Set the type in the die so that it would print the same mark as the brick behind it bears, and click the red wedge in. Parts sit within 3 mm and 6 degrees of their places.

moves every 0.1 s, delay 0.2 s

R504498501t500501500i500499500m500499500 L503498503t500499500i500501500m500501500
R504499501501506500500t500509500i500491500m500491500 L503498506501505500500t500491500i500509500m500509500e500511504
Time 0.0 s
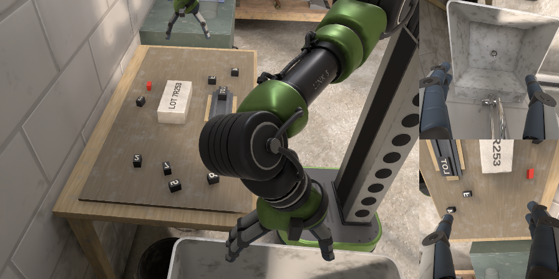C544 R481648543500600500400500504126t500425646i512574647m488574647e544562552 L532624313500600500600500496126t500575645i512426647m488426647e568550380

R503499502503516500500t500512500i500488500m500488500 L503497510503512499500t500488500i500512500m500512500
R504500503505529499500t500511500i500489500m500489500e500498505 L502498518504521498500t500489500i500511500m500511500
R505500503506540498500t500510499i500490499m500490499 L502498525504528498500t500489500i500511500m500511500
R507500504506548495500t500511500i500489500m500489500e504511510 L501499532503533498500t500489500i500511500m500511500
R510498505506552493500t500511500i500489500m500489500e509523513 L502498541502534499500t500489500i500511500m500511500
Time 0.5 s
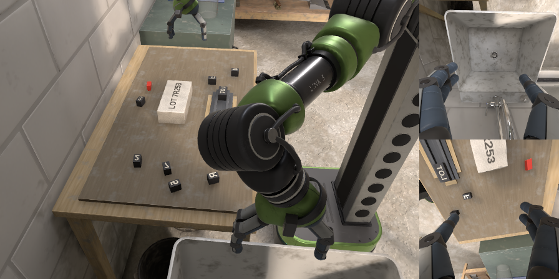C544 R481649543501600504403500526106t500438646i512561647m488561647e543559553 L532623316502600504598499480107t500563646i512439647m488439647e569559383

R514497507505553491500t500512500i500488500m500488500e518537516 L502498549500534500500t500489500i500511500m500511500
R519496510502552490500t500511500i500489500m500489500e530552518 L502499557498533502500t500489500i500511500m500511500
R524496512500549492500t500511500i500489500m500489500e538558519 L502500563497531503500t500489500i500511500m500511500
R528496515499541497500t500511500i500488500m500488500e548562517 L502501568497529503500t500489500i500511500m500511500
R531497516499533503500t500503500i500498500m500498500 L502502572498527503500t500489500i500511500m500511500
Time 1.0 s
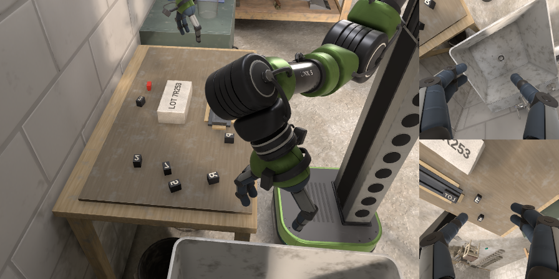C544 R485649545517598505448505585072t500455646i512544647m488544647e549572559 L531624335503600503577499436074t500546646i512455647m488455647e576586401

R536498519500527509500t500511498i500492499m500492499 L502505575499525502500t500490498i500508499m500508499
R541499521502524513500t500503500i500496500m500496500 L502507578499523502500t500497500i500503500m500503500
R550500525503522513500t500505500i500495500m500495500 L501509580500522501500t500491498i500507499m500507499
R558501529504521512500t500513497i500490498m500490498 L501510581500521500500t500480495i500516497m500516497
R564503533503520508500t500501500i500499500m500499500 L501512581501520500500t500501500i500501500m500501500
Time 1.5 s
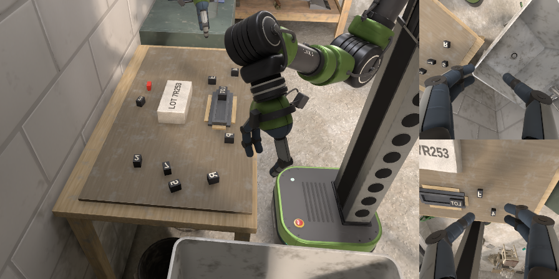C544 R499648553509600498491503600051t500466645i512534647m488534647e575599565 L531626366500600499547499412049t500533645i512467647m488467647e587605424

R567505535502519505500 L502515581501519500500
R568508536501517502500 L502518580502518500500
R568512536501514500500 L501521578502517499500t500505501i500496501m500496501
R567517535501510499500 L501524577502517499500i500498500m500498500
R565523534501507498500 L501528575501517499500
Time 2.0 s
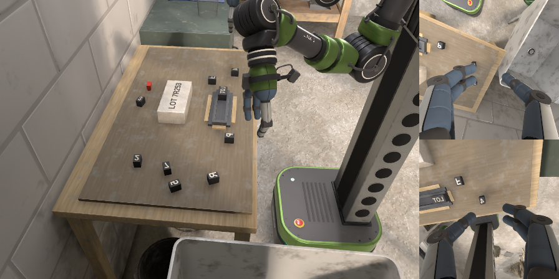C544 R526650567499600500520501598047t500467645i512532647m488532647e609614565 L531632401500600499519499402046t500532645i512470646m488470646e601613442

R558530530501503498500 L501532574501516500500
R548535525501500498500 L502537572502516500500
R533534516500496499500 L502543568502514500500
R519529509500494500500 L501548564502513500500
R508518503 L500556557501509501500
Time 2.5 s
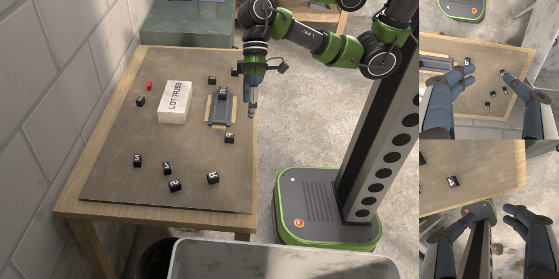C544 R550661581501600500527500596048t500467645i512532647m488532647e631617560 L531645433501600500494500400048t500533645i512468646m488468646e612616450

L501562550501506501500
L501565538501500501500
L502563526501496501500
L501552514501492501500
L501538507500491501500
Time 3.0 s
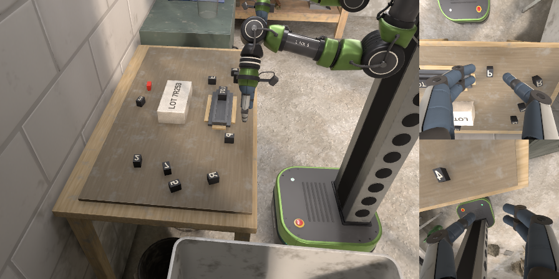C544 R553668582500600500522500598048t500467645i512532647m488532647e633617559 L531670455501600500485500401048t500533645i512468646m488468646e617617452

L500521502500493501500
R501500500
L501502500
hold
hold
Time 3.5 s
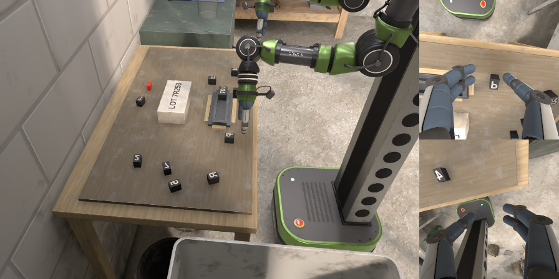C544 R553668582500600500522500598048t500467645i512532647m488532647e633617559 L530683458500600500494500400048t500533645i512468646m488468646e615616453

hold
hold
R501499499 L501499499
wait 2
B502502500
B509507500
B519514500
B530522500
B539529500
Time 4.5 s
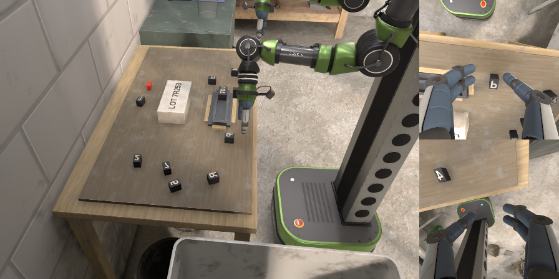C544 R553668582500600500522500598048t500467645i512532647m488532647e632617558 L530683458499600500494500400048t500533645i512468646m488468646e614616452

B547534500
B551538500
B554540500
B555541500
B554540500
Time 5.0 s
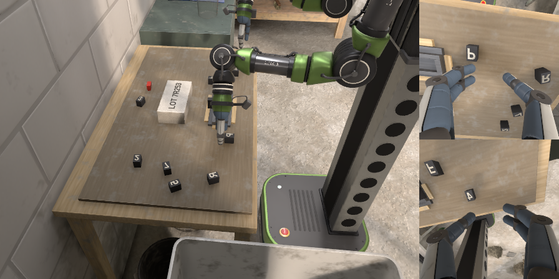C544 R531668567500600500522500598048t500467645i512532647m488532647e611617544 L509683443500600500494500400048t500533645i512468646m488468646e593616438

B550537500
B544533500
B538528501
B529522501
B519514500
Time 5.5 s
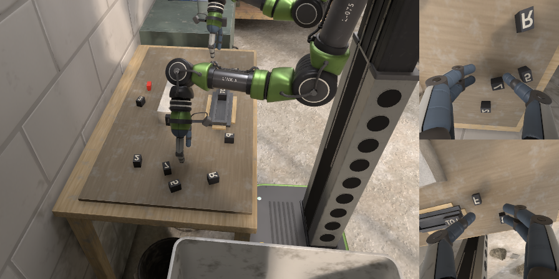C544 R504668549501600500522499598048t500467645i512532647m488532647e584617526 L481683424500600500494500400048t500533645i512468646m488468646e565616420

B508506499
R504499503
hold
hold
hold
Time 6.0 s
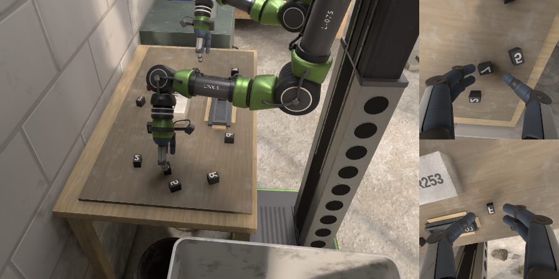C544 R495668542501600500522499598048t500467645i512532647m488532647e575617519 L472683418500600500494500400048t500533645i512468646m488468646e557616414

hold
hold
hold
hold
hold
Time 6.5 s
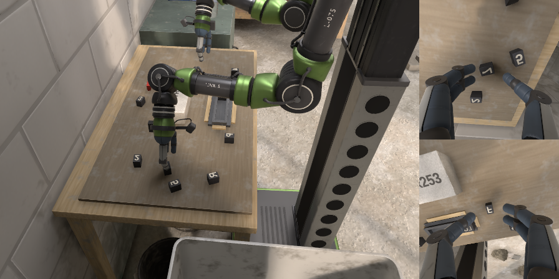C544 R495668543501600500522500598048t500467645i512532647m488532647e575617520 L472683419500600500494500400048t500533645i512468646m488468646e556616414

hold
hold
hold
L500508501500497500500
L500516503500495500500t500496500i500504500m500504500
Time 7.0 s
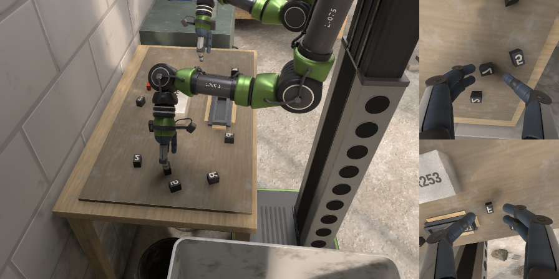C544 R495668543500600500522500598048t500467645i512532647m488532647e575617520 L473683419500600500494500400048t500533645i512468646m488468646e556616414

L501524504500494500500t500497500i500502500m500502500
L500525503500495500500t500494499i500505499m500505499
L501520501t500494500i500506500m500506500
L501513500t500498500i500501500m500501500
L501506499t500496499i500503500m500503500
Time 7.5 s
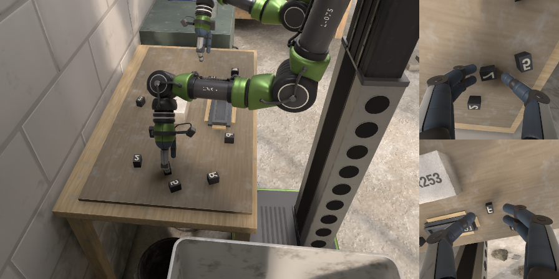C544 R495668543500600500522500598048t500467645i512532647m488532647e575617520 L472690420500600500500500400042t500530645i512471646m488471646e554616415

Lt500498500i500502500m500502500
Lt500496500i500504500m500504500
Lt500493501i500508500m500508500
Lt500499500i500501500m500501500
Lt500496499i500503499m500503499
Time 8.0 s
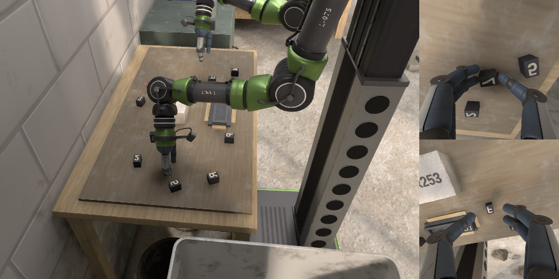C544 R495668543500600500522500598048t500467645i512532647m488532647e575617520 L472693420500600500501500400032t500524645i512476646m488476646e553616415

L501500500t500492497i500504499m500507498
Lt500490496i500506498m500508497
Lt500490496i500507498m500510497
Lt500491497m500511497
Lm500512497
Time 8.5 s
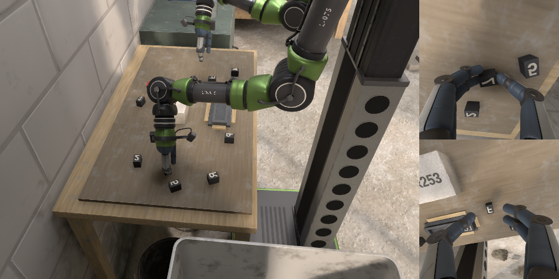C544 R495668543500600500522500598048t500467645i512532647m488532647e575617520 L472693420500600500501500400023t500520644i512482645m488477646e553616415

Lt500493498
Lm500513497
L501497500
L502487503499502500500
L505475509499505499500
L513468526499516498500
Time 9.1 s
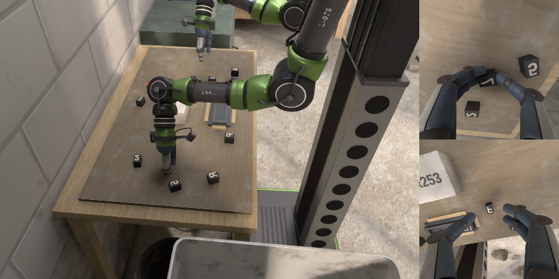C544 R495668543500600500522500598048t500467645i512532647m488532647e575617520 L472693420500600500501500400020t500519644i512487644m488476647e553616415

L523469543501529496500
L530475556502540494500
L532481562503545494500
L532487563503548494500
L532491563504549494500
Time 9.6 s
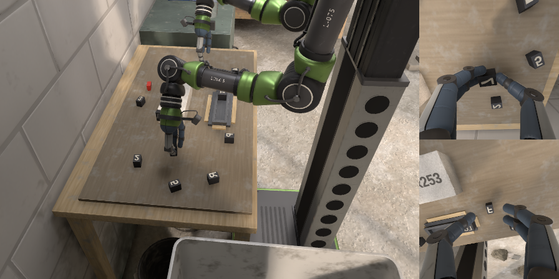C544 R495668543500600500522500598048t500467645i512532647m488532647e575617520 L478682432504600499473500404020t500519644i512487644m488476647e559617414

L531494563505549494500
L532496564506549494500
L532497564507549494500
L533498564508549494500
L533500565508547494500
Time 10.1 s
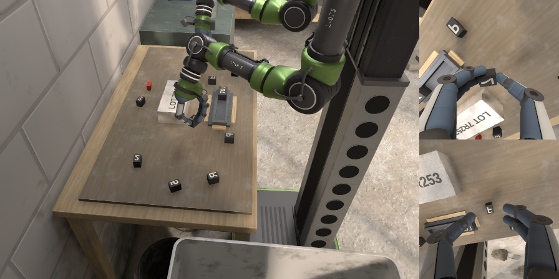C544 R495668543500600500522500598048t500467645i512532647m488532647e575617520 L491678460512599498417509445020t500519644i512487644m488476647e564617413

L533502565509546494500
L532505564509542494500
L529508559509537494500t500493498i500501500m500514495
L522514544507525496500
L514519528505514497500
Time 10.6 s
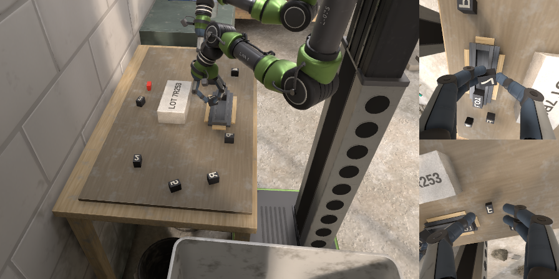C544 R495668543500600500522500598048t500467645i512532647m488532647e575617520 L505679488519598498403520513020t500519644i512487644m488476647e562617417

L508517513503506499500
L503511505
L501505500
hold
L501500499
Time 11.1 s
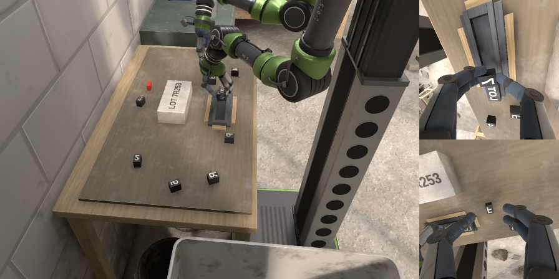C544 R495668543500600500522500598048t500467645i512532647m488532647e575617520 L511685500523597498409522537020t500520644i512487644m488477646e560616422

hold
hold
L501500500
L501502501
L501504503
L501505504
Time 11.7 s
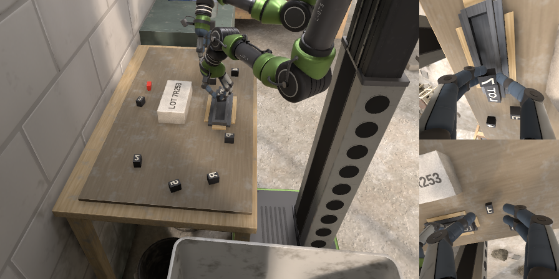C544 R495668543500600500522500598048t500467645i512532647m488532647e575617520 L511686500523597499409521537020t500520644i512487644m488477646e560616422

L501505504
L501504504
L501503504500500501500
L500502503500500504500
L501501502501499507500
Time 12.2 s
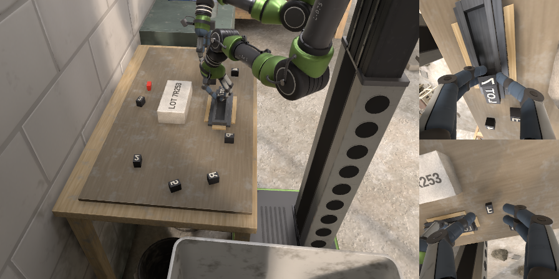C544 R495668543500600500522500598048t500467645i512532647m488532647e575617520 L511689502523597499409521537020t500520644i512488644m488477646e559616424

L503502500501499511500
L504503500501500512500
L504504501501500511500
L504505501501500508500
L503504501
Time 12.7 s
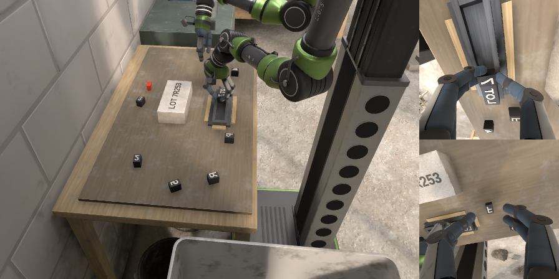C544 R495668543500600500522500598048t500467645i512532647m488532647e575617520 L511690503511599499407510536020t500519644i512488644m488476646e561616422

hold
hold
L501500499
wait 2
Lt500496499m500509497
L501499500t500499500m500502500
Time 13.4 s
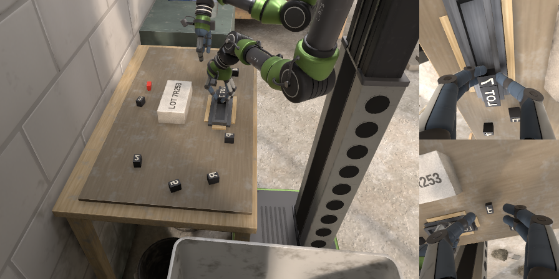C544 R495668543500600500522500598048t500467645i512532647m488532647e575617520 L512691504505600500407505536020t500519644i512488644m488476646e562616421

Lt500501500i500499500m500499500
L501497500t500503500i500497500m500498500
L501486498500500501500t500504500i500495500m500497500
L500474493499499501500t500507500i500490501m500494500
L499468473498498501500t500510501i500486502m500492500
L497471451496497500500t500509501i500487502m500495500
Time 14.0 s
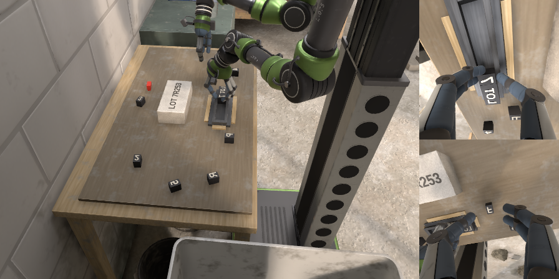C544 R495668543500600500522500598048t500467645i512532647m488532647e575617520 L512689504505600500407505536027t500522644i512484644m488473647e562616421

L496478432496497500500i500490502m500499500
L495485424495497500500
L495490422495496500500
L494493422495495500500t500501500
L494495423495494500500i500499500
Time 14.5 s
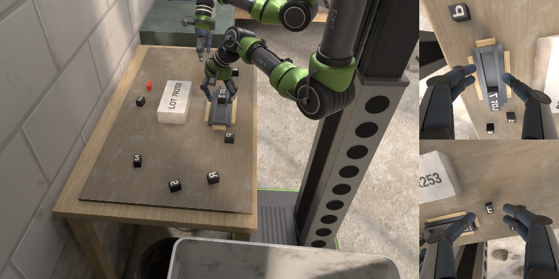C544 R495668543500600500522500598048t500467645i512532647m488532647e575617520 L510678481505600496405506532046t500532645i512469646m488468647e569617407

L494497423495492500500
L495499423494490500500
L495500424494489501500
L495502424494487502500
L495503425494485503500
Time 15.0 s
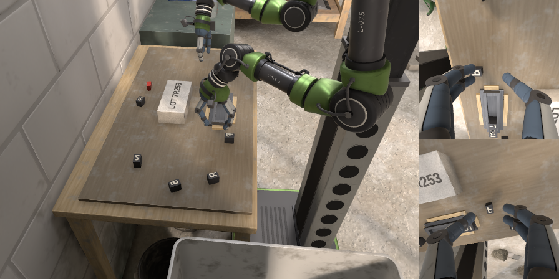C544 R495668543500600500522500598048t500467645i512532647m488532647e575617520 L508677447507599489403509521047t500533645i512468647m488468647e585614394

L495505428494484503500
L495508433494484503500
L496513448495488502500
L497517465496492502500
L498516482498496501500
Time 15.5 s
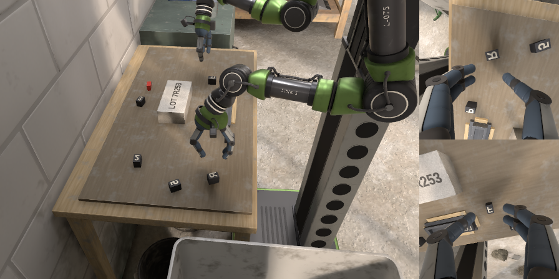C544 R495668543500600500522500598048t500467645i512532647m488532647e575617520 L506679417507598484400507498048t500533645i512468647m488468647e600610399

L499511492
hold
hold
hold
L500508499
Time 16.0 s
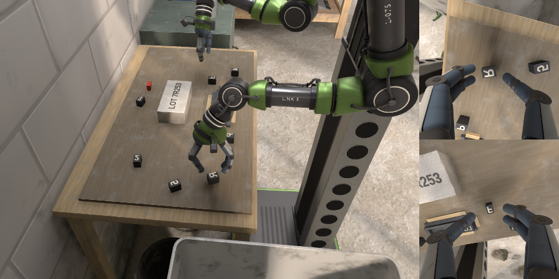C544 R495668543500600500522500598048t500467645i512532647m488532647e575617520 L505684410507598482400506493048t500533645i512468647m488468647e602610404

L500515497499500501500t500496500i500504500m500505500
L500522497t500498500i500502500m500502500
L501524497t500494499i500505499m500505499
L501519498t500494500i500506500m500505500
L501513499t500490500i500510500m500505500
Lt500496500i500504500m500505500
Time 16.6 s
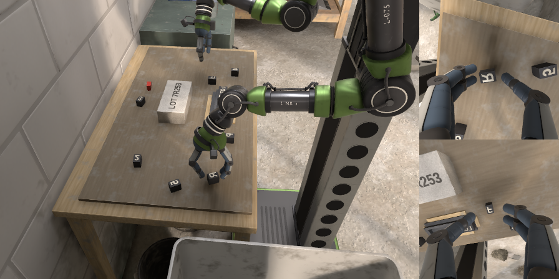C544 R495668543500600500522500598048t500467645i512532647m488532647e575617520 L505690409506598481400505493042t500530645i512471646m488471647e600610404

Lt500496500i500504500m500505500
Lt500498500i500503500m500505500
Li500502500m500502500
Lt500494498i500504499m500504498
Lt500489496i500506498m500508497
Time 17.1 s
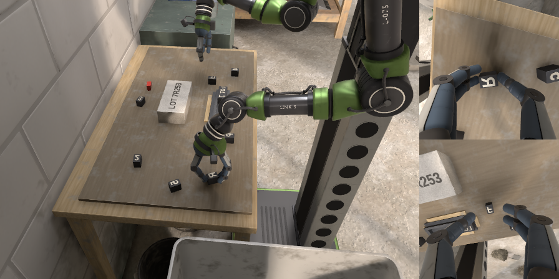C544 R495668543500600500522500598048t500467645i512532647m488532647e575617520 L505693409506598481400505493027t500522645i512479646m488477647e600611404

Li500507498
L501500500t500490497i500506498m500511497
Lt500492498m500512497
Lm500513497
Lt500492498
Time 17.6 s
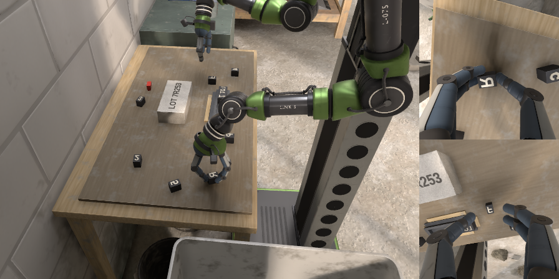C544 R495668543500600500522500598048t500467645i512532647m488532647e575617520 L505693409506598481400505493020t500519644i512486644m488476647e600611404

Li500501500
hold
L501498500
L501488503
L502477509499502500500
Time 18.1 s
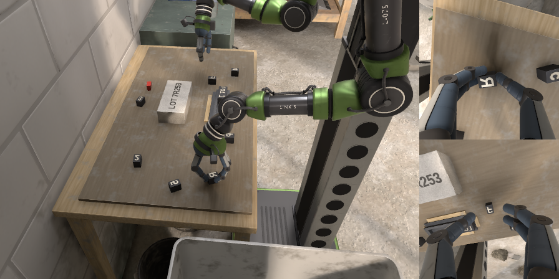C544 R495668543500600500522500598048t500467645i512532647m488532647e575617520 L505693409506598481400505493019t500519645i512488644m488476647e600611404

L503470527500508498500t500491497i500501500m500514496
L504471545500513496500
L504476561501517494500
L505482568501518493500
L506487571502517493500
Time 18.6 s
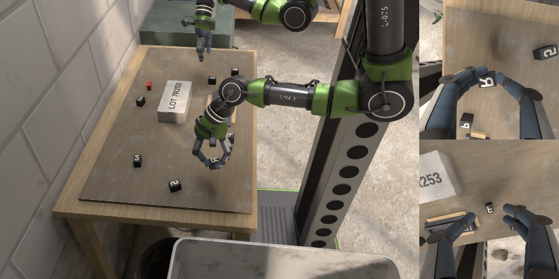C544 R495668543500600500522500598048t500467645i512532647m488532647e575617520 L506684419507598480400507503019t500518644i512489644m488476647e599610400

L505491572502515493500
L505493573501513493500
L506495574501511494500
L506497575501508495500
L506498575501506495500
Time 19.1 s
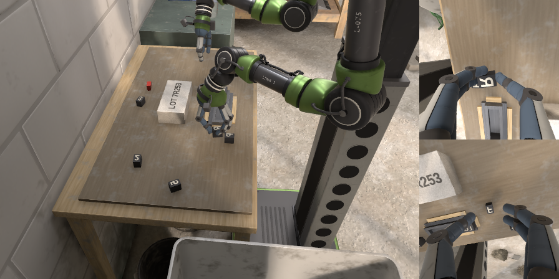C544 R495668543500600500522500598048t500467645i512532647m488532647e575617520 L507679449511597478405517526019t500518644i512489644m488476647e583614397

L506500575500504495500
L506502573500503495500
L506505569500502496500
L506508562501502497500
L505513545
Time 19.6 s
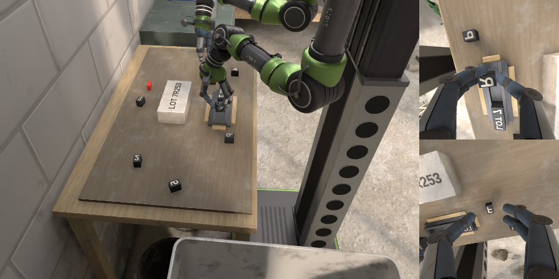C544 R495668543500600500522500598048t500467645i512532647m488532647e575617520 L509680481516596477409524533019t500518644i512489644m488476647e565617413

L503518527
L501516511
L501510503m500515495
L501504499
hold
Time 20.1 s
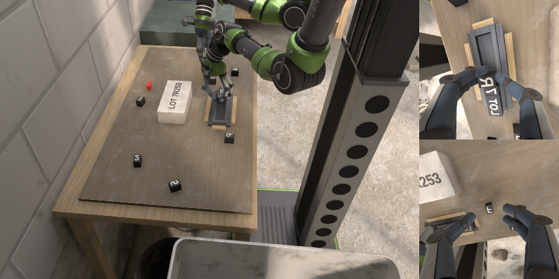C544 R495668543500600500522500598048t500467645i512532647m488532647e575617520 L510686496518596477410525534019t500518644i512489644m488476647e557615428

hold
hold
L501500500
L501501501
L500502503500500499500
L500503504
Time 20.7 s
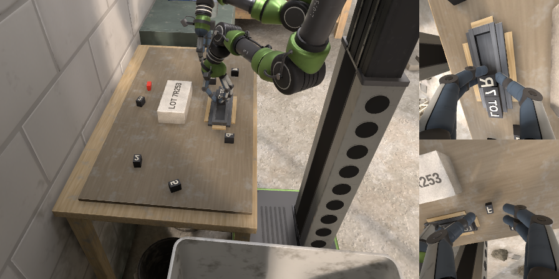C544 R495668543500600500522500598048t500467645i512532647m488532647e575617520 L510687496518596477410525534018t500518644i512489644m488476647e557615428

L500504504
L500503503501500502500
L500502502501500504500
L502502500501500508500
L504503500501501511500t500493498m500516495
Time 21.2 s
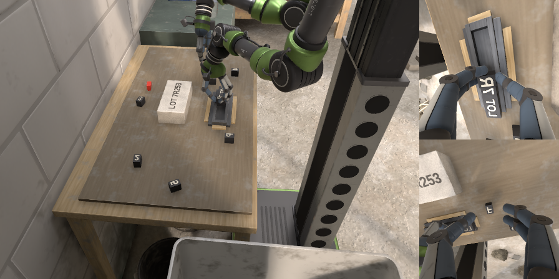C544 R495668543500600500522500598048t500467645i512532647m488532647e575617520 L510689498518596478410525535018t500518644i512489644m488476647e556615430

L505504500502500512500
L504504501502500511500
L503504500501500507500
L502503500
L502502500
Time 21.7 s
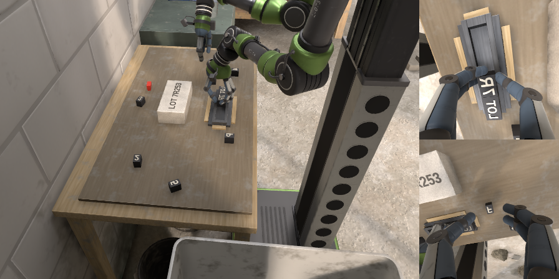C544 R495668543500600500522500598048t500467645i512532647m488532647e575617520 L511690499504598479407511535019t500518645i512489644m488476647e559615427

hold
hold
L501500500t500495498m500512496
L501499500t500498499m500504499
Lt500501500i500499500m500499500
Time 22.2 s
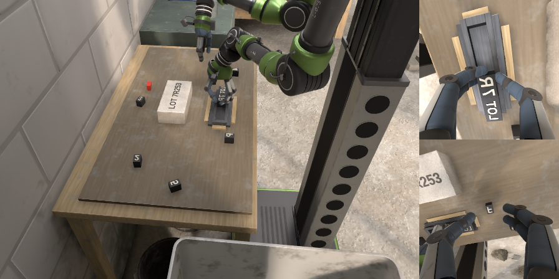C544 R495668543500600500522500598048t500467645i512532647m488532647e575617520 L511691499501598479407509535018t500518644i512489644m488475647e560615427

L501496499500500500500t500502500i500498500m500498500
L501486499500498501500t500504500i500496500m500497500
L499473496500496502500t500505500i500495500m500497500
L489461485501487504500t500512501i500484502m500491500
L477456471502478505500i500484503m500494500
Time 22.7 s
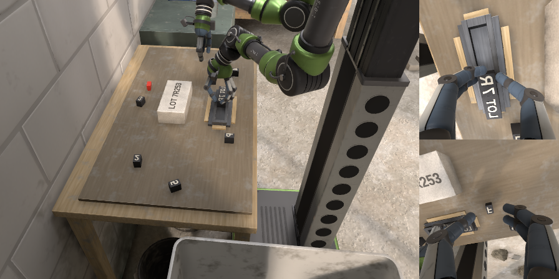C544 R495668543500600500522500598048t500467645i512532647m488532647e575617520 L511688499501598479406509534024t500521644i512487644m488472647e560616426

L465461458503468506500i500486502m500498499
L457469451503463506500t500504500
L454479447503460506500
L453485446503460507500
L453490445503460507500i500499500
